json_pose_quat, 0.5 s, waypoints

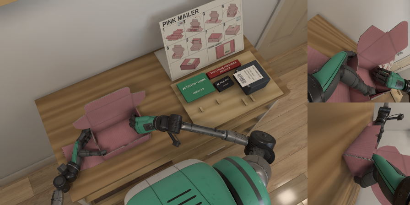R 503 -93 827, 74 -7 -67, 2 100 -9, 19, tips 14 30 124, 21 65 125, 4 62 125, -12 59 121, -28 60 109. L 490 103 852, 1 -99 -10, -100 -1 7, 96, tips 31 18 119, 22 -115 119, 4 -113 122, -13 -114 117, -26 -104 102. Base. Camera 38 92 2004, 39 -21 -90, -46 -89 1
{"right": {"position": [0.503, -0.093, 0.827], "rotation": [0.406, -0.010, 0.913, -0.044], "gripper": 0.019, "thumb": [0.014, 0.030, 0.124], "index": [0.021, 0.065, 0.125], "middle": [0.004, 0.062, 0.125], "ring": [-0.012, 0.059, 0.121], "little": [-0.028, 0.060, 0.109]}, "left": {"position": [0.490, 0.103, 0.852], "rotation": [0.489, 0.546, -0.504, 0.457], "gripper": 0.096, "thumb": [0.031, 0.018, 0.119], "index": [0.022, -0.115, 0.119], "middle": [0.004, -0.113, 0.122], "ring": [-0.013, -0.114, 0.117], "little": [-0.026, -0.104, 0.102]}, "base": [0.000, 0.000, 0.000]}

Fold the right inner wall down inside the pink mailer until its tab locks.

{"right": {"position": [0.504, -0.093, 0.830], "rotation": [0.403, 0.045, 0.911, 0.081], "gripper": 0.000, "thumb": [0.019, 0.062, 0.111], "index": [0.020, 0.048, 0.119], "middle": [0.004, 0.054, 0.121], "little": [-0.028, 0.061, 0.109]}, "left": {"position": [0.489, 0.101, 0.842], "rotation": [0.492, 0.537, -0.509, 0.459], "thumb": [0.015, 0.018, 0.120], "index": [0.021, -0.111, 0.120], "middle": [0.004, -0.111, 0.122], "ring": [-0.012, -0.114, 0.118], "little": [-0.028, -0.105, 0.102]}}
